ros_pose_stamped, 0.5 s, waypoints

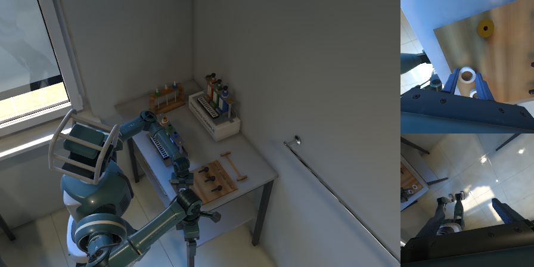R 362 -316 472, 0 0 -100, 0 -100 0, 110. L 393 195 21, 0 0 -100, 99 -17 0, 37. Base. Camera 282 -953 1640, 12 68 -72, 99 -16 1
right_pose: {position: {x: 0.3617, y: -0.3165, z: 0.4723}, orientation: {x: -1.000, y: 0.000, z: 0.000, w: 0.000}}
right_gripper: {position: 0.1100}
left_pose: {position: {x: 0.3934, y: 0.1948, z: 0.0205}, orientation: {x: 0.766, y: 0.643, z: -0.003, w: 0.000}}
left_gripper: {position: 0.0371}
base: {forward: 0.0000, left: 0.0000, turn_left: 0.000}

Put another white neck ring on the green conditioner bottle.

left_pose: {position: {x: 0.3928, y: 0.2042, z: 0.0515}, orientation: {x: 0.765, y: 0.644, z: 0.001, w: 0.003}}
left_gripper: {position: 0.0306}
base: {forward: 0.0003, left: 0.0001, turn_left: 0.000}
